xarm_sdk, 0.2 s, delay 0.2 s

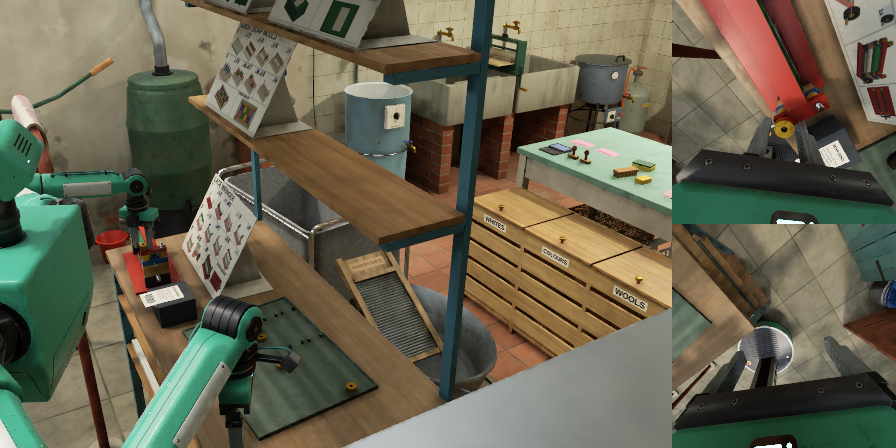R 506 -278 1186, 0 0 -100, 0 -100 0, 110. L 115 691 1029, 0 0 -100, 95 -30 0, 35. Base. Camera 621 -1097 1957, 5 90 -44, 100 -5 0
right.set_servo_cartesian([505.8, -278.5, 1185.5, 180.0, 0.1, 0.0])
right.set_gripper_position(850)
left.set_servo_cartesian([114.7, 690.6, 1028.5, -180.0, 0.3, 72.4])
left.set_gripper_position(268)
base.move(0.0, 0.0, 0.0)

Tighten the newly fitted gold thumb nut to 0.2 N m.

right.set_servo_cartesian([505.9, -278.5, 1185.8, 180.0, 0.1, 0.0])
left.set_servo_cartesian([114.9, 691.1, 1028.7, -179.7, 0.2, 123.1])
